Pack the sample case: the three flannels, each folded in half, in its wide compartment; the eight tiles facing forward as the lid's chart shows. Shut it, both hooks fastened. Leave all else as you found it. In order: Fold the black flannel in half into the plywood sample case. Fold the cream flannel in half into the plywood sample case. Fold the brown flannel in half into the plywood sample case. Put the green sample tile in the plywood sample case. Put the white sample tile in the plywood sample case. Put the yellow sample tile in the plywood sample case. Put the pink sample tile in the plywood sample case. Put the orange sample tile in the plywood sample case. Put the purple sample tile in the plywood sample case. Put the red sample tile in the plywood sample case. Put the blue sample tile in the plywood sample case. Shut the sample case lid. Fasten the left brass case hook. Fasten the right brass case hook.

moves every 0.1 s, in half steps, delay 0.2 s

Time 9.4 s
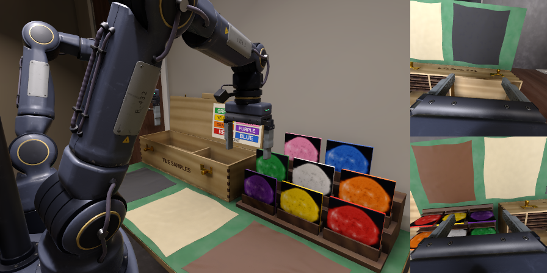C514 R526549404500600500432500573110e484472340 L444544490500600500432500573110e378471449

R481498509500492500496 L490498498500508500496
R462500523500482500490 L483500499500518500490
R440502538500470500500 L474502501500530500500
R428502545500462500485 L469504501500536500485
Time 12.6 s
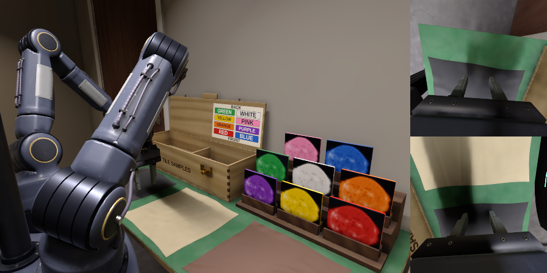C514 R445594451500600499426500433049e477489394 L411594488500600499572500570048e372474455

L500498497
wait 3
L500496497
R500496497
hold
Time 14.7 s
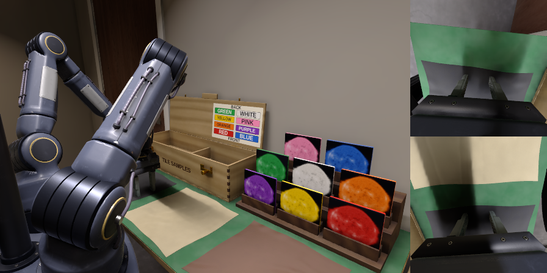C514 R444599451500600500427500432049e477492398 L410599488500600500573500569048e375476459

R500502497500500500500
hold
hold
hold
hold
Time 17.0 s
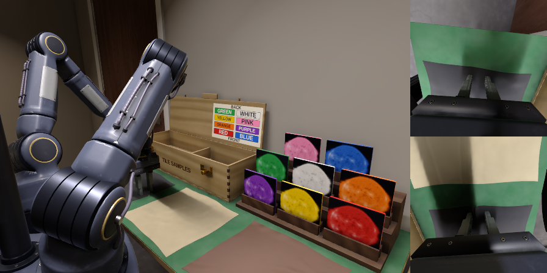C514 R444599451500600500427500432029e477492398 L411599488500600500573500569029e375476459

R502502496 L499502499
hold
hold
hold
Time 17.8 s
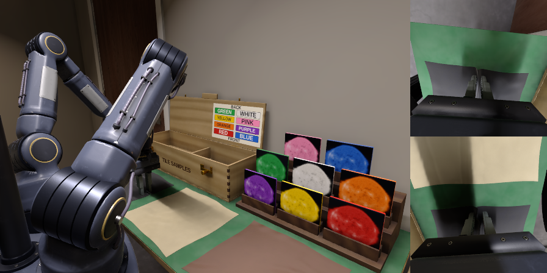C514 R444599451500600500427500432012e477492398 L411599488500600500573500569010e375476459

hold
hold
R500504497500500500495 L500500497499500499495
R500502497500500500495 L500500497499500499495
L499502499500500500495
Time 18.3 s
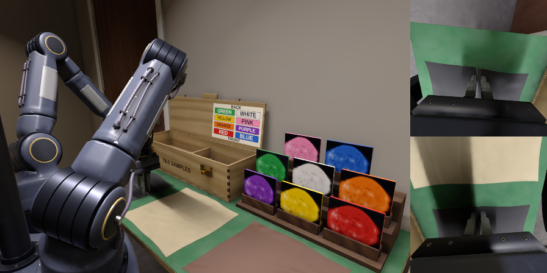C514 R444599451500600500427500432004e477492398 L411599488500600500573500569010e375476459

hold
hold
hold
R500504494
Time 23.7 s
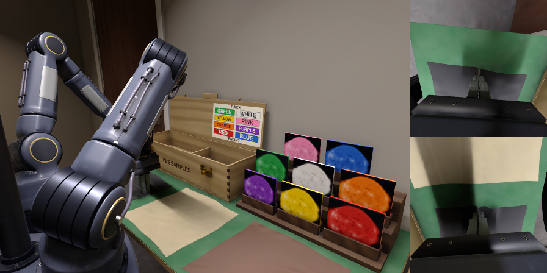C514 R444599451500600500427500431002e477492398 L411599488500600500573500569002e375476459

hold
R500488494 L499486499
R502470496 L499468499
R500448497 L499446499
R500436497 L500436497
R500432497 L500430497
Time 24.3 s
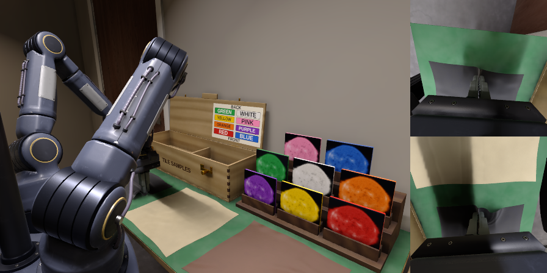C514 R444596451500600500427500431002e477491397 L410596488500600500573500569002e373475457

R501432499 L499430499500502500500
R501434499 L500432500
R500436500 L500436500
R500434500 L500436500
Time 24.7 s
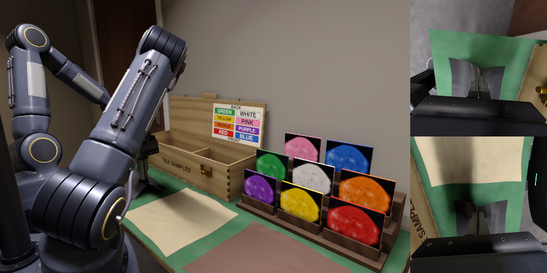C514 R444583451500600500427500432002e477486391 L410583488500600500573500568002e367472448

R501438499 L499438501
R503438503 L501438504
R505440509 L502440509
R508440515 L505440514
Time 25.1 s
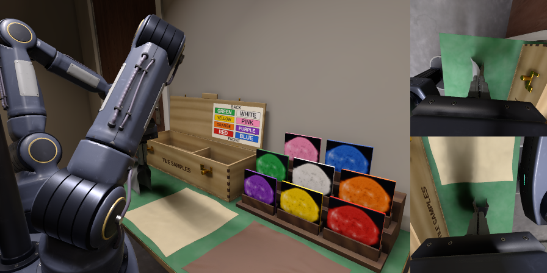C514 R444570451500600500427500431002e477482386 L410570488501600500573500568002e363470441

R510442520 L507440520
R513442526 L510442526
R515444529 L514444531
R518444535 L516444536
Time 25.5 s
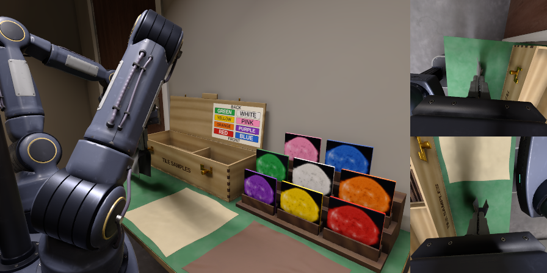C514 R445558454500600500427500431002e476481384 L411558491500600500573500568002e361469439

R519446539 L516444539
R520446544 L517446544
R520448544 L519448545
R516460534 L516458536
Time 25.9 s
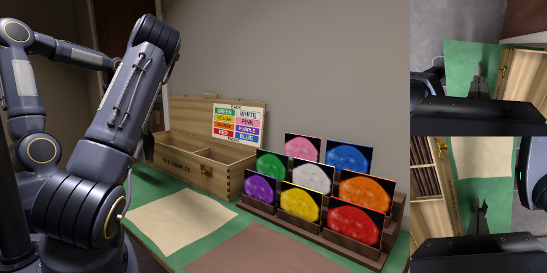C514 R449547462499600500427499431002e474482388 L414547499500600499573500568002e363470442

R510472523 L510472523
R506484510 L504484510
hold
R500500497 L500498497
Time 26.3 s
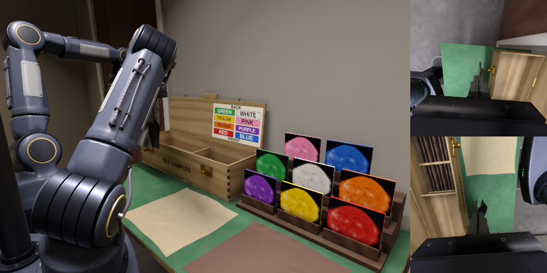C514 R452538470499600500427499431002e471486394 L418538506500600499573500568002e367471447

hold
hold
hold
hold
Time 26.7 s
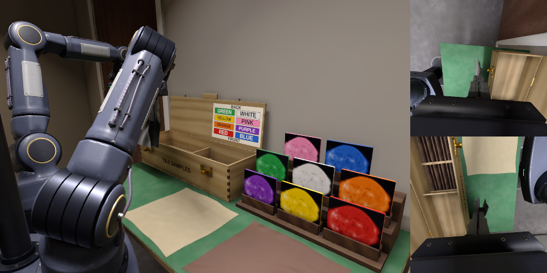C514 R452538470500600500427500432002e471486394 L418538507500600500573500568002e368471447

hold
hold
hold
hold
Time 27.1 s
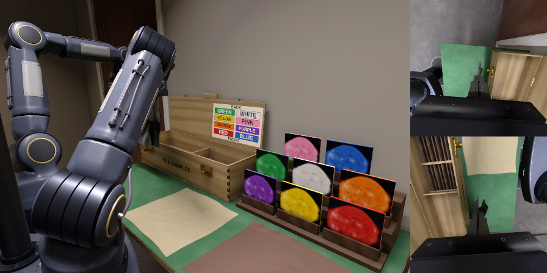C514 R452538470500600500427500432002e471486394 L418538507500600500573500568002e368471447

hold
hold
hold
hold
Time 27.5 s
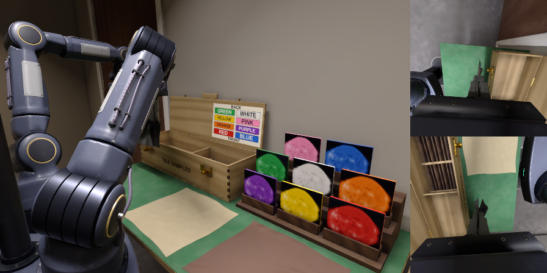C514 R452538470500600500427500431002e471486394 L418538507500600500573500568002e368471447

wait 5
Re504496502 Le503494503
R500500497e507488502 Le503486503
Re507480502 L500500497e502478506
Re507476502 Le502474506
R502500496e507472502 Le504470507
Re508470503 Le504466507
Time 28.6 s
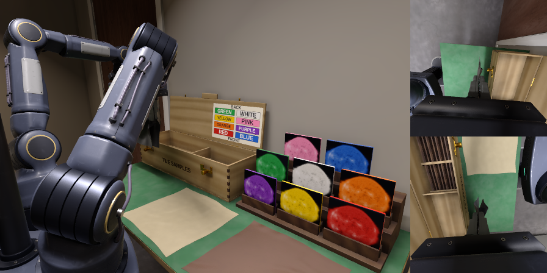C514 R452538471500600500427500431002e471484395 L418538507500600500573500568002e368469447

Re508466503 Le505462509
Re507464505 Le506460510
Re507464505 Le508460512
Re508464506 Le508460512
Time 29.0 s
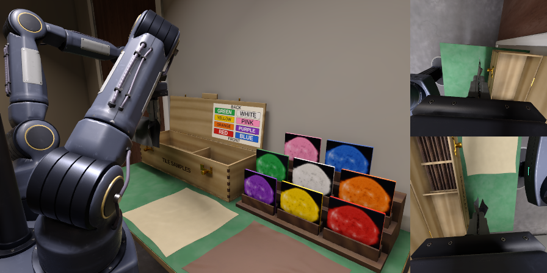C514 R452538470500600500427500431002e473478395 L418538507500600500573500568002e368462449

Re507466507 L499498499e508462512
Re507468507 Le508464515
Re505468509 Le508462515
Re505470509 Le509466513
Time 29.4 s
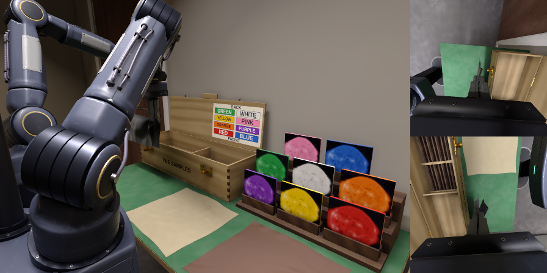C514 R452538470500600500427500432002e475470396 L418538507500600499573500568002e370453451

Re504476507 L500496497e508472512
R502496496e502482506 Le506478510
Re502486506 Le505484509
hold
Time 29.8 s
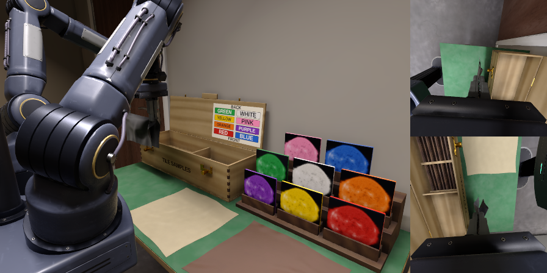C514 R452538470500600500427500431002e476464397 L418538507500600499573500568002e371446453

hold
hold
hold
hold
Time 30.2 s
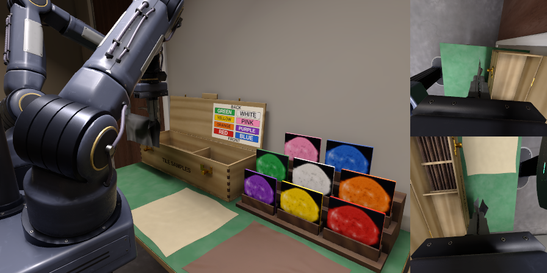C514 R452538470500600500427500432002e476462397 L418538507500600499573500568002e371444454

R511494506501500499500 L511492506503500500500
R524490518503500495500 L524488518503500497500
R541488531505500493500 L538486531506500495500
R547486538507500493500 L549488540507500493500
R551488543507500493500 L551488543507500493500
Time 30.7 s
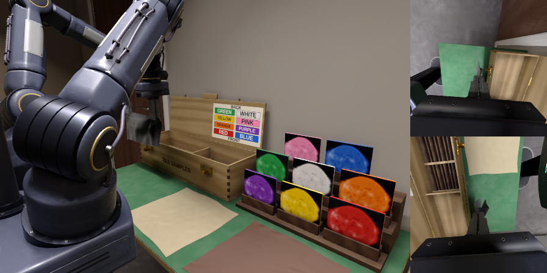C514 R455537472501600501427501432002e476463398 L420537509501600501573499568002e372445455

R553490544506500492500 L553490544507500493500
R552494547508500491500 L551494546509500492500
R552498547509500489500 L552498547509500492500
R555500547510500491500 L555500550509500489500
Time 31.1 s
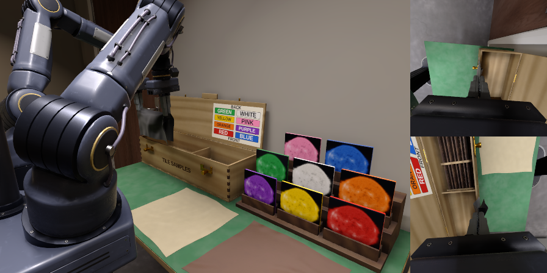C514 R465535481506600505427507432002e476466402 L430535518506600505573492568002e378448460

R557504549510500491500 L558502550509500489500
R557506549509500489500 L555504550510500491500
R554510549509500489500 L554508549510500491500
R549510543509500489500 L547512544510500491500
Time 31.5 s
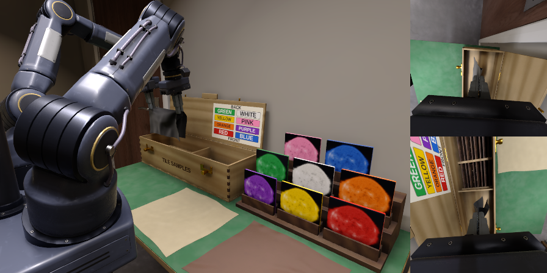C514 R476535492512599511428516432002e475472407 L442535528512599510572484567002e384452467

R542514535509500492500 L540514536509500492500
R534524529507500493500 L534522529507500493500
R530536524506500495500 L528534523507500493500
R526552520506500495500 L523552520506500495500
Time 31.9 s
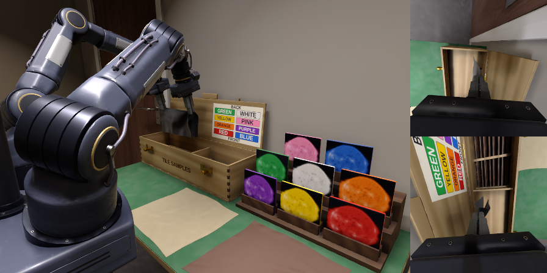C514 R486538501518597517430525434002e474480412 L452538538518597517571476566002e390458472

R520562517506500495500 L519562518504500496500
R514558509 L513556512503500497500
R508542503 L507542505503500497500
R504518499501502499500 L501518499
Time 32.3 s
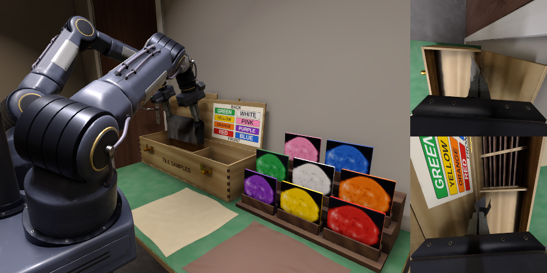C514 R491548506521596520430530435002e474487416 L457548543521596520570471565002e394463477

L500504497
L500498497
hold
hold
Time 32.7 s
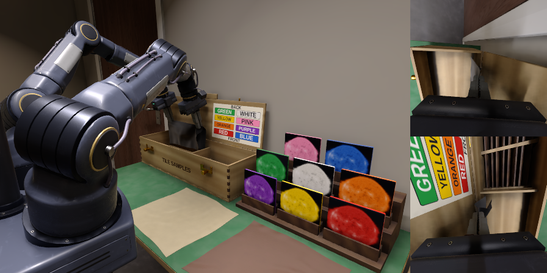C514 R492554507523595521430531435002e475490417 L458554544523595521570469565002e395466479

hold
R499498496
R498498494
hold
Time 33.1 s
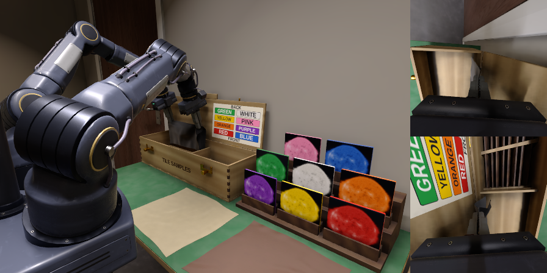C514 R492554507523595521430531435002e474490417 L458554544523595521570469565002e396466479

R500498494
hold
hold
hold
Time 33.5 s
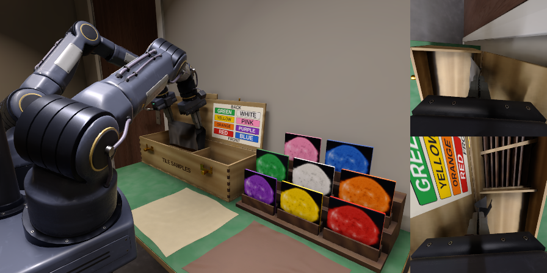C514 R492554507523595521430531435002e475490416 L458554544523595521570469565002e396466479

hold
hold
hold
hold
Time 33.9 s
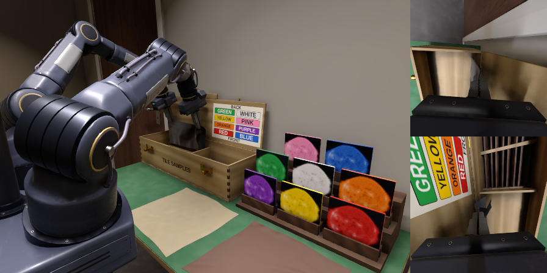C514 R492554507523595521430531435002e475489416 L458554544523595521570469565002e396466479

hold
hold
hold
R498506494 L497506497
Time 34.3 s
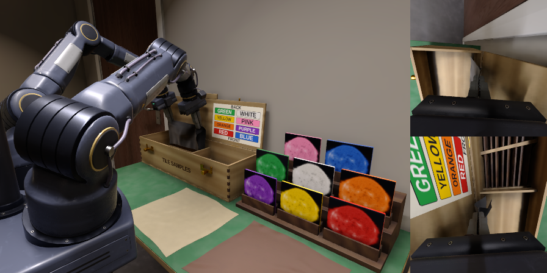C514 R492554507523595521430531435002e475489416 L458554544523595521570469565002e396466479

R496516493499500501500 L495516494499500501500
R494526490496500504500 L491526490497498505500
R491530487494500505500 L489528488495498507500
R487530482494500505500 L487528485495500507500
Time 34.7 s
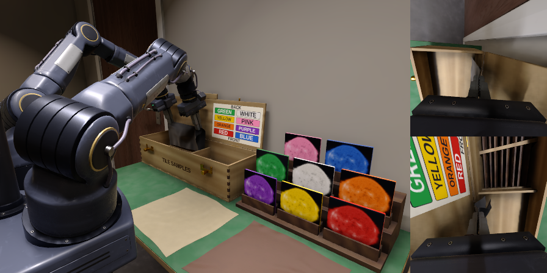C514 R492556507522595520430530435002e475490416 L458556543522596520570470565002e396466479

R481528479494500505500 L483528481494500505500
R479526476495500507500 L479526476494500505500
R477524475494500508500 L476524476495500507500
R479524473494500508500 L477524477495500507500
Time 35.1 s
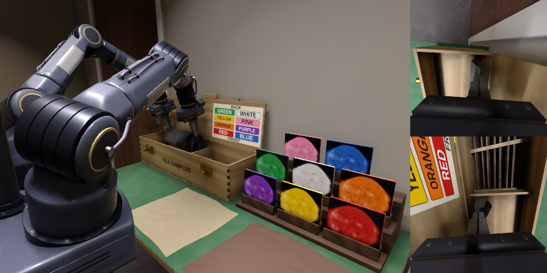C514 R489563504518597516429524434002e476491417 L455562540518597516571476566002e397468480

R479526476493500507500 L479524479494500508500
R480528478494500505500 L479526479493500507500
R480528478494500505500 L479526479493500507500
R479526476493500507500 L477526477495500507500
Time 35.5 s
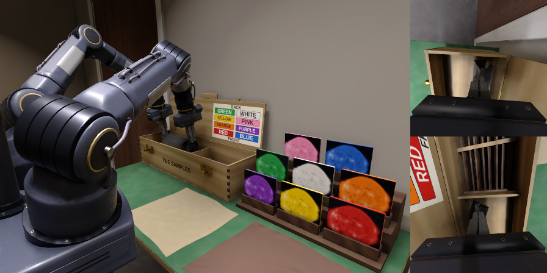C514 R484568499513598512428517433002e477491416 L450568536513598512572483567002e396468480

R479526476493500507500e510512502 L479526476495500507500
R480526478494500508500 L480524478495500507500
R481526479495500507500 L480526480494500508500
R480526478494500505500 L479526479494500508500
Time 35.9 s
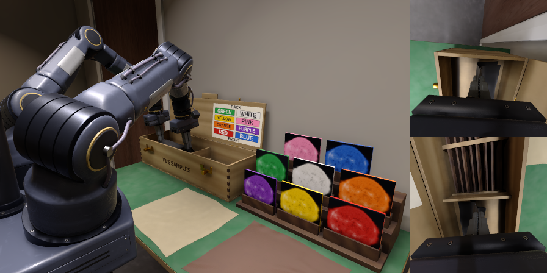C514 R480574495508599507427511432002e478492416 L446574532508599508573489568002e396469481

R479524476494500505500 L477526477493500507500
R479524476493500507500 L479524476494500505500
R480524478494500508500 L480524478494500505500
R483522481495500507500 L484518482497500505500
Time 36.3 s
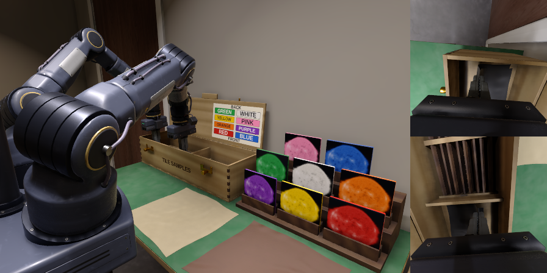C514 R476579492504600503427505432002e480493416 L442579528503600503573496568002e397470482

R490514485 L488512487497500505500
R495506491499500501500 L493506493
hold
L499498499
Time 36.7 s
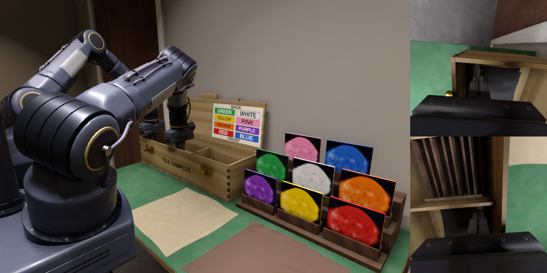C514 R473583489500600500427501432002e481495416 L439583525500600500573500568002e398471483

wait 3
R500498497500500500505 L500498497500500500505
hold
R499498496500500500508 L500498497500500500508
hold
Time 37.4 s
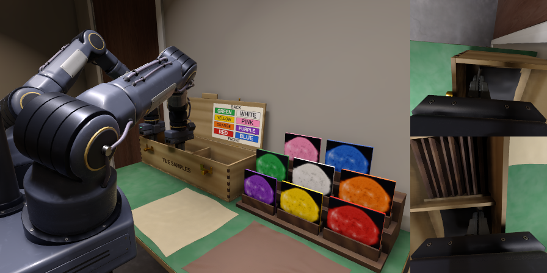C514 R473584489500600500427500432002e481495416 L439583525500600500573500568002e398472483

hold
R500498497500500500497
hold
hold
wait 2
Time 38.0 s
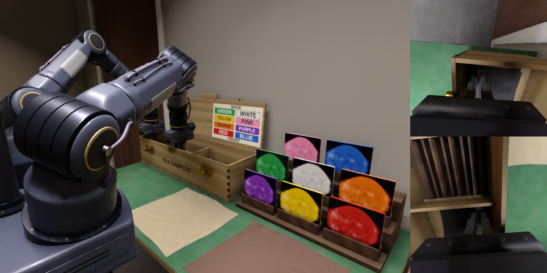C514 R473584488500600500427500432010e481495416 L439583525500600500573500568010e398472483

R500498497500500500510 L499498499500500500504
hold
hold
hold
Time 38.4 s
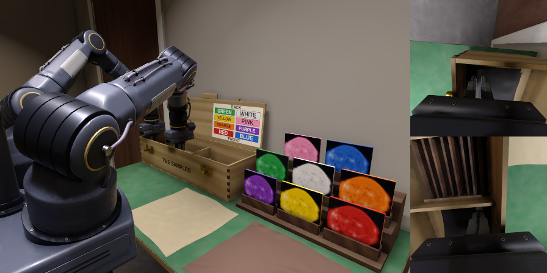C514 R473584488500600500427500432005e481495416 L438583525500600500573500568014e398472483

hold
hold
hold
hold
hold
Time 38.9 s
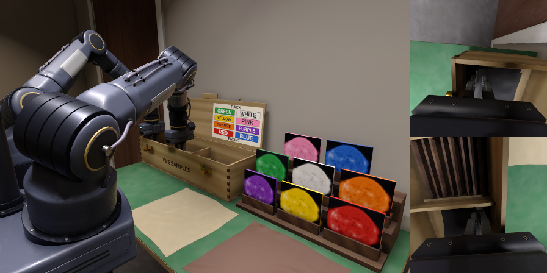C514 R473584488500600500427500432015e481495416 L438583525500600500573500568014e398472483

hold
R497484497 L499484496
R497470497 L499470496
R496454496 L498454494
R498446494 L498444494
R498438494 L499438496
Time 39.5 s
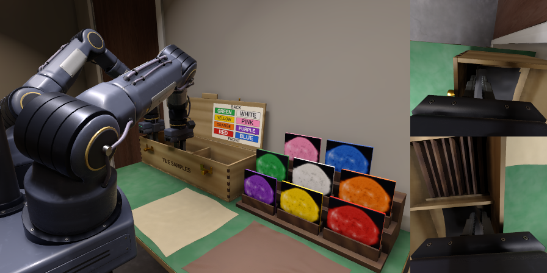C514 R473581489500600500427500432015e480493416 L438581525500600500573500568014e397470483

R498440494 L499438496
R495440491 L495440491
R491442490 L489444488
R488454487 L489454488
